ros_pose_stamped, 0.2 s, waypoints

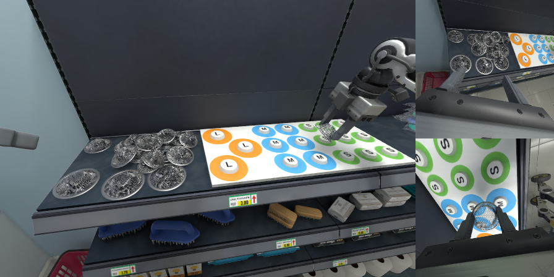R 495 -445 1122, 22 11 -97, -97 6 -22, 49. L 382 239 1236, 63 -36 -69, -40 -91 11, 83. Base. Head -10 33. Camera 127 -16 1372, 83 -15 -54, -17 -98 0
right_pose: {position: {x: 0.4953, y: -0.4451, z: 1.1216}, orientation: {x: -0.683, y: 0.720, z: -0.038, w: 0.118}}
right_gripper: {position: 0.0488}
left_pose: {position: {x: 0.3816, y: 0.2388, z: 1.2361}, orientation: {x: 0.905, y: -0.165, z: 0.369, w: 0.131}}
left_gripper: {position: 0.0826}
base: {forward: 0.0000, left: 0.0000, turn_left: 0.000}
head: {pan: -0.174, tilt: 0.575}

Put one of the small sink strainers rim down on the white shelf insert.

right_pose: {position: {x: 0.4865, y: -0.5095, z: 1.1157}, orientation: {x: -0.690, y: 0.717, z: -0.098, w: 0.000}}
right_gripper: {position: 0.0389}
left_pose: {position: {x: 0.3702, y: 0.2548, z: 1.2393}, orientation: {x: 0.907, y: -0.170, z: 0.365, w: 0.119}}
